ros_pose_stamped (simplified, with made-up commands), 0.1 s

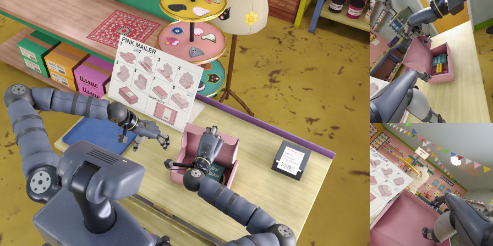R 571 -8 1069, 70 15 -70, 68 17 72, 47, tips 15 16 124, 24 78 125, 6 78 125, -10 41 66, -22 39 59. L 462 184 1001, -1 -1 -100, -65 76 -1, 96, tips 15 12 123, 23 -105 124, 6 -106 125, -10 -40 66, -21 -39 60. Base. Camera -199 -405 2190, 54 35 -76, 56 -83 1
right_pose: {position: {x: 0.5713, y: -0.0078, z: 1.0687}, orientation: {x: 0.570, y: 0.723, z: 0.302, w: 0.247}}
right_gripper: {position: 0.0470}
right_thumb: {thumb_x: 0.0151, thumb_y: 0.0163, thumb_z: 0.1243}
right_index: {index_x: 0.0240, index_y: 0.0784, index_z: 0.1253}
right_middle: {middle_x: 0.0064, middle_y: 0.0781, middle_z: 0.1254}
right_ring: {ring_x: -0.0102, ring_y: 0.0407, ring_z: 0.0657}
right_little: {little_x: -0.0216, little_y: 0.0394, little_z: 0.0591}
left_pose: {position: {x: 0.4618, y: 0.1839, z: 1.0005}, orientation: {x: 0.346, y: -0.938, z: 0.005, w: 0.005}}
left_gripper: {position: 0.0960}
left_thumb: {thumb_x: 0.0147, thumb_y: 0.0119, thumb_z: 0.1228}
left_index: {index_x: 0.0234, index_y: -0.1055, index_z: 0.1244}
left_middle: {middle_x: 0.0060, middle_y: -0.1062, middle_z: 0.1254}
left_ring: {ring_x: -0.0096, ring_y: -0.0404, ring_z: 0.0664}
left_little: {little_x: -0.0214, little_y: -0.0393, little_z: 0.0596}
base: {forward: 0.0000, left: 0.0000, turn_left: 0.000}

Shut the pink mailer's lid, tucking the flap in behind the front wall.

right_pose: {position: {x: 0.5613, y: -0.0109, z: 1.0636}, orientation: {x: 0.571, y: 0.723, z: 0.301, w: 0.246}}
right_gripper: {position: 0.0454}
right_thumb: {thumb_x: 0.0151, thumb_y: 0.0172, thumb_z: 0.1242}
right_index: {index_x: 0.0240, index_y: 0.0768, index_z: 0.1253}
right_middle: {middle_x: 0.0064, middle_y: 0.0771, middle_z: 0.1253}
right_ring: {ring_x: -0.0102, ring_y: 0.0401, ring_z: 0.0660}
right_little: {little_x: -0.0211, little_y: 0.0395, little_z: 0.0589}
left_pose: {position: {x: 0.4788, y: 0.1898, z: 1.0006}, orientation: {x: 0.405, y: -0.914, z: -0.018, w: 0.017}}
left_thumb: {thumb_x: 0.0148, thumb_y: 0.0120, thumb_z: 0.1227}
left_index: {index_x: 0.0233, index_y: -0.1048, index_z: 0.1245}
left_middle: {middle_x: 0.0060, middle_y: -0.1064, middle_z: 0.1253}
left_ring: {ring_x: -0.0096, ring_y: -0.0400, ring_z: 0.0665}
left_little: {little_x: -0.0212, little_y: -0.0393, little_z: 0.0595}
